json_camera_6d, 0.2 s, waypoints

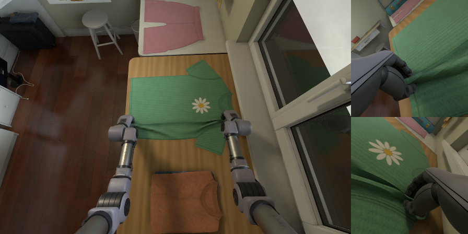R 303 25 965, 0 36 93, -4 -93 35, 11, tips 16 37 122, 22 62 124, 5 65 124, -12 62 122, -31 63 109. L -267 52 954, 0 36 93, 5 93 -35, 12, tips 16 -36 122, 22 -61 124, 5 -64 124, -12 -61 122, -31 -62 109. Base. Camera 922, 0 -36 -93
{"right": {"position": [0.303, 0.025, 0.965], "rotation": [-0.999, 0.041, -0.016, -0.044, -0.934, 0.355], "gripper": 0.011, "thumb": [0.016, 0.037, 0.122], "index": [0.022, 0.062, 0.124], "middle": [0.005, 0.065, 0.124], "ring": [-0.012, 0.062, 0.122], "little": [-0.031, 0.063, 0.109]}, "left": {"position": [-0.267, 0.052, 0.954], "rotation": [0.999, -0.043, 0.015, 0.046, 0.934, -0.355], "gripper": 0.012, "thumb": [0.016, -0.036, 0.122], "index": [0.022, -0.061, 0.124], "middle": [0.005, -0.064, 0.124], "ring": [-0.012, -0.061, 0.122], "little": [-0.031, -0.062, 0.109]}, "base": [0.000, 0.000, 0.000]}

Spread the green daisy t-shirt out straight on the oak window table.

{"right": {"position": [0.303, 0.030, 0.967], "rotation": [-0.999, 0.041, -0.016, -0.044, -0.931, 0.362], "gripper": 0.019, "thumb": [0.015, 0.030, 0.123], "index": [0.022, 0.066, 0.125], "middle": [0.005, 0.067, 0.125], "ring": [-0.012, 0.063, 0.122], "little": [-0.031, 0.065, 0.109]}, "left": {"position": [-0.267, 0.058, 0.956], "rotation": [0.999, -0.043, 0.016, 0.046, 0.930, -0.364], "gripper": 0.019, "thumb": [0.016, -0.030, 0.123], "index": [0.022, -0.066, 0.125], "middle": [0.005, -0.066, 0.125], "ring": [-0.012, -0.063, 0.122], "little": [-0.031, -0.064, 0.109]}, "base": [0.000, 0.000, 0.000]}
